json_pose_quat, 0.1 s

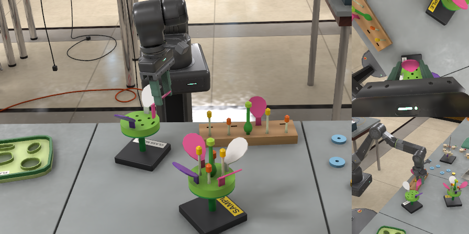R 691 -69 216, 5 10 -99, 86 -50 0, 47. Camera 1963 -106 878, -87 5 -50, 9 99 -6
{"arm": {"position": [0.691, -0.069, 0.216], "rotation": [0.030, -0.865, -0.498, -0.048], "gripper": 0.047}}

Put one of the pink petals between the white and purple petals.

{"arm": {"position": [0.691, -0.069, 0.212], "gripper": 0.045}}
